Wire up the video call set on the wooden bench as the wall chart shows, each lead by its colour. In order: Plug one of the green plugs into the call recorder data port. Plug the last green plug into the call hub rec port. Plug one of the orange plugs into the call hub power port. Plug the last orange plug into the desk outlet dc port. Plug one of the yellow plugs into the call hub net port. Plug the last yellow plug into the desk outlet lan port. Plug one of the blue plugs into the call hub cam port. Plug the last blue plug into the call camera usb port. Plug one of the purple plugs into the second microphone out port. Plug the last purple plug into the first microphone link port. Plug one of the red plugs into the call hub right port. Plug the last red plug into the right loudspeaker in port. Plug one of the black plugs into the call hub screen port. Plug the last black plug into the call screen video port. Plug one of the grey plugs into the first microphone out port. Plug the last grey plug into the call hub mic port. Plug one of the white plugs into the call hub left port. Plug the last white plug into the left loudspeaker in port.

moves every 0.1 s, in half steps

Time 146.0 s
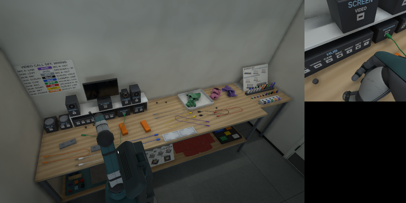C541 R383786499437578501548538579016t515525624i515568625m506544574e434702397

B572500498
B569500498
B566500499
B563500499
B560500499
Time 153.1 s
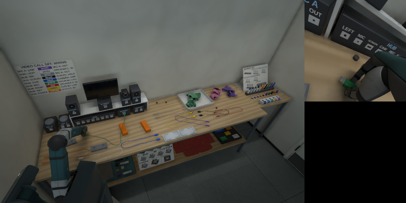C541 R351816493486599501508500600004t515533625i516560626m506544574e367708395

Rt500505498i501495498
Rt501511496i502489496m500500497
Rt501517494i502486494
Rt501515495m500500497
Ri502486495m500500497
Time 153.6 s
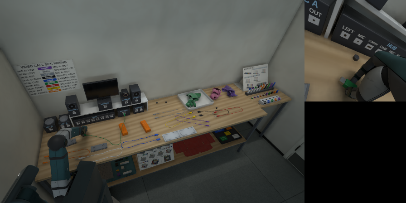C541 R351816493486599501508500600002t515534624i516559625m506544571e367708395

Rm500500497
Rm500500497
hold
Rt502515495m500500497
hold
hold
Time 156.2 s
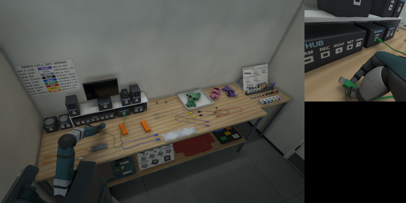C541 R385811508462586535567500574002t515534624i516559625m507544563e379711399

R510522511
R502522510502502502500
R498522510503504504500
R495514509506512511500
R497508505509520521500
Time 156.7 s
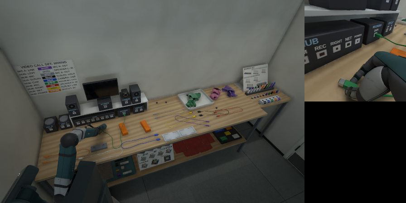C541 R385816511458581541573503569002t515534624i516559625m507544563e380715403

R497506505512526528500
R497504505515526530500
R495504505519526532500
R495504505519524532500
R497506505517522530500
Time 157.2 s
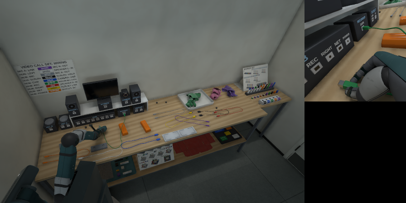C541 R384816513450560562584516552002t515534624i516559625m507544563e379716405

R497504505516516524500
R496502503510510513500
R498502500
hold
R500500500500500500500t502514496m500501499
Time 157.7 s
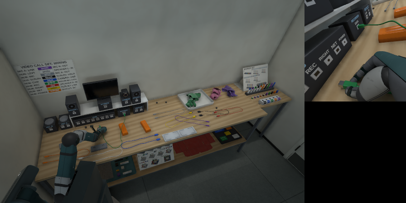C541 R384816514449552568585521548001t516535623i516558625m507544563e379718407

hold
hold
Rt502510497i502490497
Rt501504499i501496499
Rt500499500i500501500
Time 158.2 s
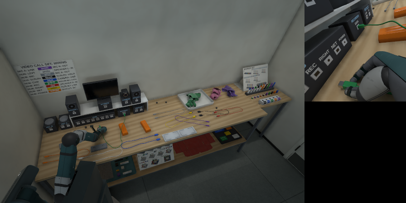C541 R384816514449552568585521548003t516534624i516559625m507545562e379717407

Rt500497500i499503500
Rt500496499i499504499
Rt500490500i499510500m500501503
Ri499511500m500500505
Rt500494500m500498509
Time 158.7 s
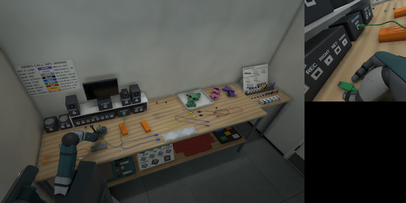C541 R384816514449552568585521548016t516525624i515567625m507546565e379717407

Ri500507500m499499506
Rm499500505
Ri499505501m500499503
Ri499504501m500499503
Rt500500501m500500502
Ri499504501
Ri498504501
hold
R500500500
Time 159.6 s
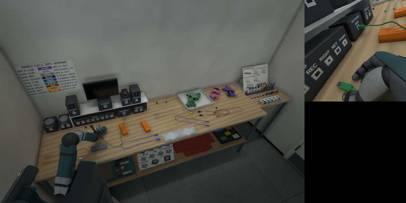C541 R384816514449552569585520548019t515523625i515571625m506544574e379717407

R500486500
R502466498496500501500
R505442493488502502500i500499500
R508432487480502503500i501497500
R508440487480502503500i501496500
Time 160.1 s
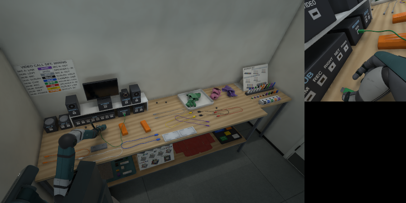C541 R385805512449556565585525545020t515523625i515573626m506544574e379711399

R507456491484502502500
R503476495i500498499
hold
hold
hold
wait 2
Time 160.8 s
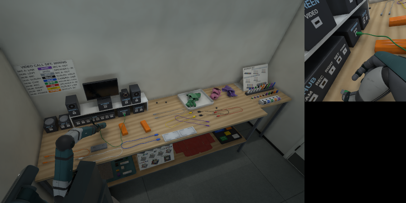C541 R386800511449560561585529543019t515523625i515570625m506544574e378708395

R473492484500496500500t500504499i500498500
R446484466500490500500t500508498i500494499m500500498
R428478452500488500500t500503499i500498500m500499500
R419478450498486500500t500498500i500501500m500500501
R415478448498484500500m500500501
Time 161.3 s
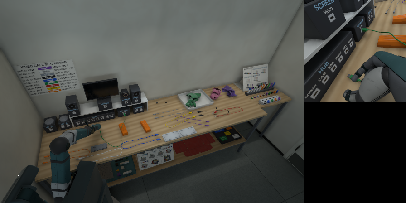C541 R372796502444560557582529550013t515527624i516567625m506543574e374703386

R415476448500484500500
R415476448500482500500
R413476448500482500500
R411476449498482500500
R413476448498482500500
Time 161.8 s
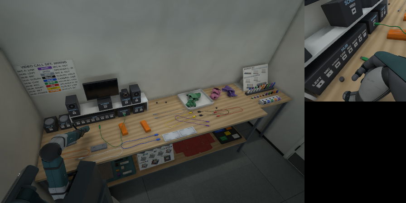C541 R353790489437560549574529560016t515525624i516569625m506543574e370698373

R420478453500482500500
R431482460500484500500
R456490476
R480496491
hold
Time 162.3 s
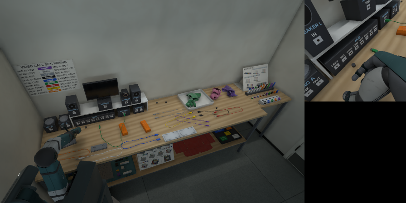C541 R338786479432561541567529568016t515525624i516569625m506543574e369697366

hold
hold
R498500500500500500500
R498500500
R496500501
hold
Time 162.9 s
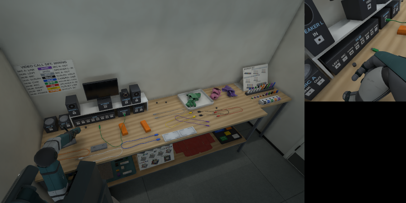C541 R337786479431560540566530569016t515525624i516569625m506543574e369697366

hold
R500500500
hold
B500500504
B500500515
B500500532
B500500548
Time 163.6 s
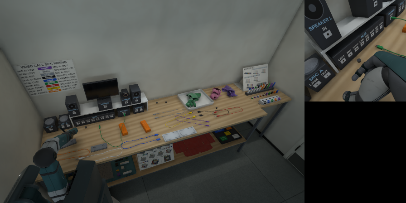C541 R329786476429560536562530573016t515525624i516569625m506543574e368697365

R498500500 B500500560
B500500567
R498500498500500500500 B500500570
B500500567
B500500560
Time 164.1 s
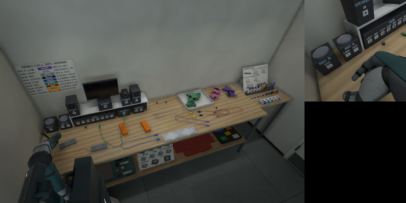C541 R302786460423560519544530585016t515525624i516569625m506543574e365697360

B500500548
R500500502 B500500534
B500500518
R502500502 B498500505
B494500499
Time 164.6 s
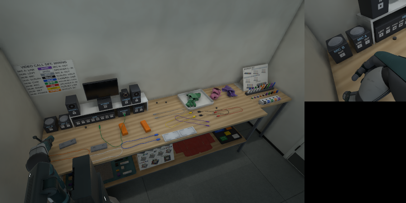C541 R291786450421560511535530589016t515525624i516569625m506543574e364697358

B487500498
B481500499
B475500500
B469500500
B463500499
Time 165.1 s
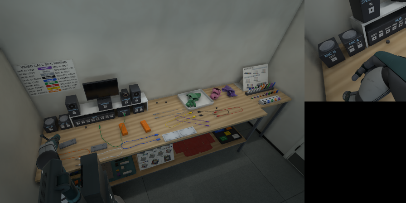C541 R303786454421560511535529589016t515525624i516569625m506543574e374697361

B458500499
B454500500
B449500500
B444500500
B440500500
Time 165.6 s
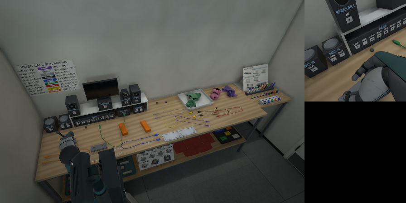C541 R329786463421560511535530589016t515525624i516569625m506543574e398697369

B436500500
B433500500
B431500500
B428500499
B427500499
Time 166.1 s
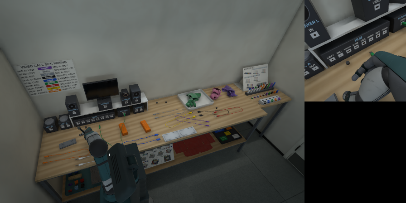C541 R364786474421560512536530589016t515525624i516569625m506543574e433697380

B426500500
B424500500
B424500500
B424500499
B426500500
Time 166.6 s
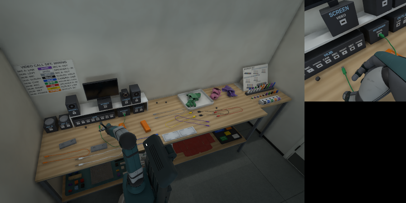C541 R402786486421560512536530589016t515525624i516569625m506543574e470697392

B427500500
B429500500
B431500499
B433500499
B437500500
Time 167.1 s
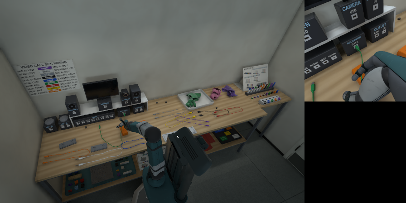C541 R437786498421560512536530589016t515525624i516569625m506543574e506697404

B441500500
B445500500
B449500500
B454500500
B459500500
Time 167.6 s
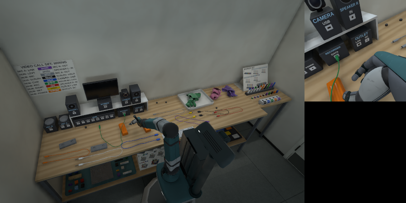C541 R463786506421560512536530589016t515525624i516569625m506543574e533697412

B464500500
B470500500
B476500499
B482500499
B488500500
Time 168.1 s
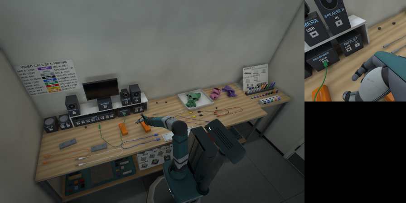C541 R476786510421560512536530589016t515525624i516569625m506543574e548697417

hold
B499500496
B500500487
B500500475
R502500502 B500500463
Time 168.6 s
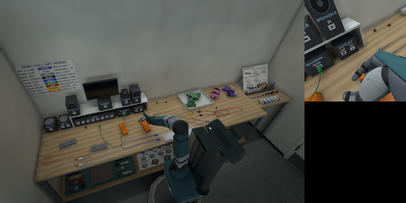C541 R482786515422560516540530587016t515525624i516569625m506543574e550697418

B500500453
B500500443
R502500502500500500500 B500500435
B500500429
B500500424
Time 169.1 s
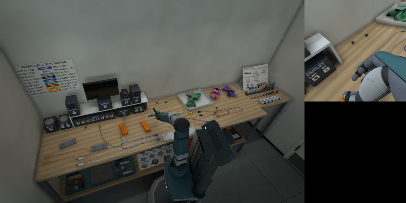C541 R509786533428561533559529575016t515525624i516569625m506543574e552697423

B500500420
B500500420
B500500420
B500500423
B500500428
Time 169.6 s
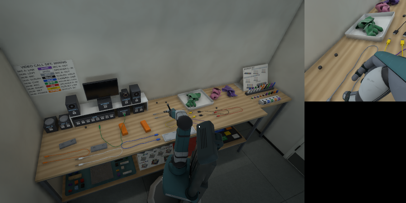C541 R544786545439561551577529557016t515525624i516569625m506543574e558697428

B500500434
B500500442
R500500500 B500500451
B500500462
B500500472
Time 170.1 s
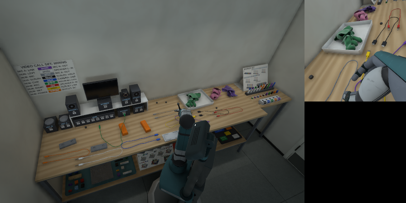C541 R574786548451560563587529540016t515525624i516569625m506543574e562697431

R498500500 B500500484
hold
hold
hold
R459502494500482488500 B500500500
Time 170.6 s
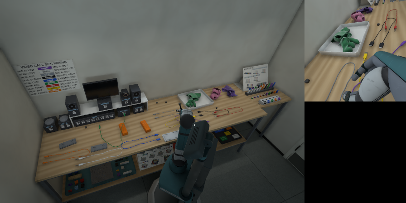C541 R575786548452561563587529539016t515525624i516569625m506543574e563697431

R417502486500462476500
R396502481499452470500
R394504482501452467500
R390504484503450469500
R386504483503450469500
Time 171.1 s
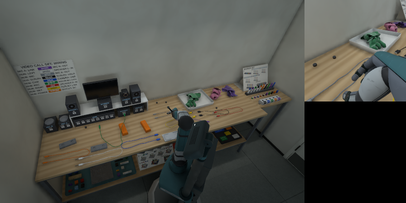C541 R549788543448575542568505573016t515525624i516569625m506543574e560696427

R384502481505448469500
R384502481507448469500
R384504479507448469500
R384506479509448468500
R384504479512448470500
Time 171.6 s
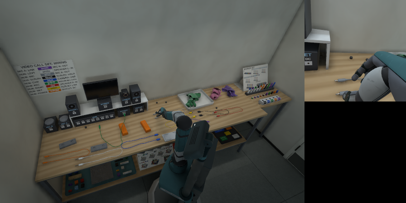C541 R521789537457587525525485595016t515525624i516569625m506543574e557696427

R381504478512450472500
R381504476514450472500
R383506475516450471500
R381506476518450471500
R381506474518450473500
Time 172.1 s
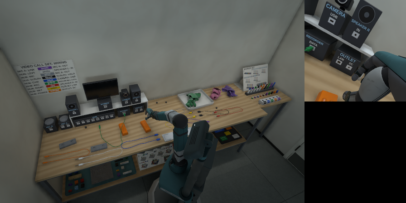C541 R496791532470593521481472594016t515525624i516569625m506543574e551697432

R383504473520452473500
R384504471520452475500
R384506471523454476500
R384508471523454476500
R384508471525456476500
